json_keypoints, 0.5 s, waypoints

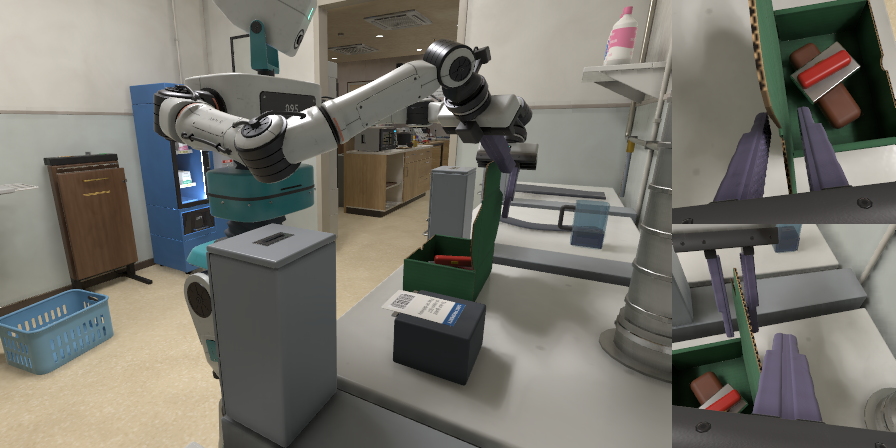R 631 63 1126, 26 72 -64, 94 -33 0, 0. L 602 174 1009, 2 -53 -85, -100 -4 0, 28. Base. Camera 763 -724 1206, -54 80 -26, 83 56 -1
{"right": {"points": [600.5, -23.5, 1203.2, 621.8, 66.6, 1126.3, 640.6, 59.9, 1126.3]}, "left": {"points": [599.3, 237.6, 1110.7, 577.8, 172.8, 1009.1, 625.4, 174.6, 1009.1]}, "base": [0.0, 0.0, 0.000]}

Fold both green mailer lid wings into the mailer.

{"right": {"points": [596.9, -23.5, 1202.8, 618.2, 66.7, 1125.9, 637.1, 60.0, 1125.9]}, "left": {"points": [599.2, 237.7, 1110.9, 591.6, 173.4, 1009.4, 611.6, 174.1, 1009.4]}, "base": [-0.1, 0.0, 0.000]}
